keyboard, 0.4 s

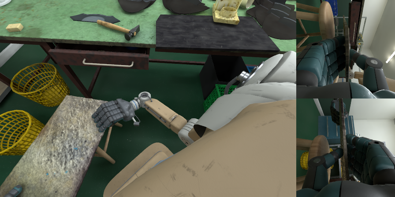R -231 572 213, -81 -12 -57, 8 -99 9, 2, tips 0 -18 179, 43 9 183, 14 9 183, -14 9 183, -43 9 183. L -480 573 -64, 31 -2 95, -2 -100 -2, 2, tips 0 17 179, 43 -10 183, 14 -10 183, -14 -10 183, -43 -10 183. Camera 1118, 0 85 53, 100 -1 0

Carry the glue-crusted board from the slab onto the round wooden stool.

R> f35 w1 x2 L> f35 x2
